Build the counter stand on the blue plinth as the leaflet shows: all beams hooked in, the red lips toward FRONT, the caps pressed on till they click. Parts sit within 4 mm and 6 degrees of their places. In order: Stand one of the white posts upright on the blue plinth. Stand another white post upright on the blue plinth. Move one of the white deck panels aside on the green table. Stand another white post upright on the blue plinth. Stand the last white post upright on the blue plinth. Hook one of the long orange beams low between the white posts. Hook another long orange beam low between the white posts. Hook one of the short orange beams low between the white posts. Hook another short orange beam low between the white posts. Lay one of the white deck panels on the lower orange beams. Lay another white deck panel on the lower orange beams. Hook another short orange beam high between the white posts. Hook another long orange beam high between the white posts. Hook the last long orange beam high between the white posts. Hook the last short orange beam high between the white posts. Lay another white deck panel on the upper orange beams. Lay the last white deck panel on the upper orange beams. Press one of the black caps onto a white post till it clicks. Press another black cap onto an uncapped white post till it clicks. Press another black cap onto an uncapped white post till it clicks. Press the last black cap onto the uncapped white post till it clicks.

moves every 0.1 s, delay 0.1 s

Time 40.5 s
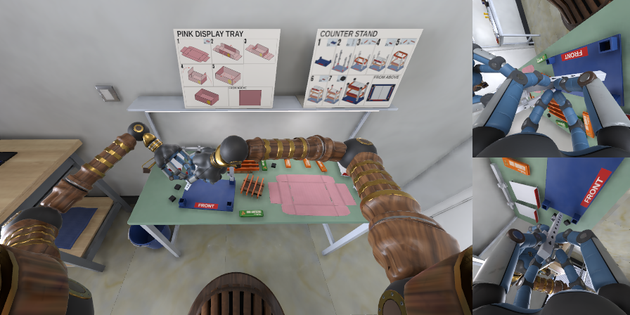C545 R460630356444576533447498415033t500473679i525500679m500525679r475500679e601591345 L446645364571562468431555454012t500520674i522506675m495489675r483501672e355615292 E500546

Ri495500500m500494500r505500500
Ri495500500m500494500
Ri495500500m500494500r505500500
Ri494500500m500494500r505500500
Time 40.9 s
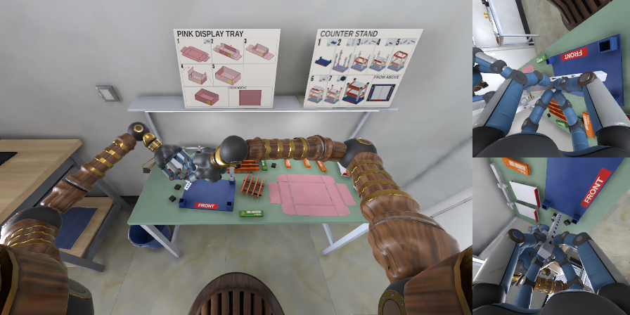C545 R460630356444576533447498415027t500473679i519500679m500519679r479500679e601591345 L446645364571562468431555454012t500520674i522507675m495489675r483501672e355615292 E500546

Ri499500500m500494500r500499500
Rm500494499r500500499
Rm500493499
Rm500494499
